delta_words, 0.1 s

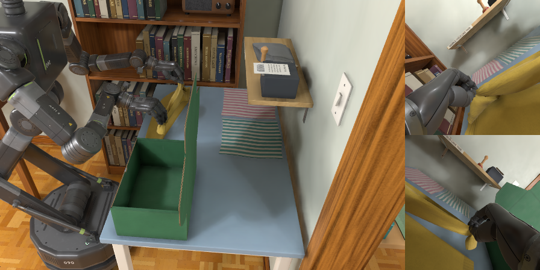R -154 771 1072, 54 84 -8, 83 -55 -12, 0, tips 15 50 120, 20 59 126, 4 57 126, -12 51 122, -28 53 109. L -99 774 1385, 55 83 -5, -83 56 7, 0, tips 16 -52 120, 23 -59 126, 4 -52 124, -12 -50 122, -28 -51 109. Base. Camera 1623, 1 62 78, 100 -1 0

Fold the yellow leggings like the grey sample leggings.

R right 14 up 8 near 2 tipleft 3t506528481i499474488m501488494r500500500l500500500 L right 14 up 7 near 1 ccw 1 tipleft 3t505473482i497526488m501509496r500500500l500500500 B500500500
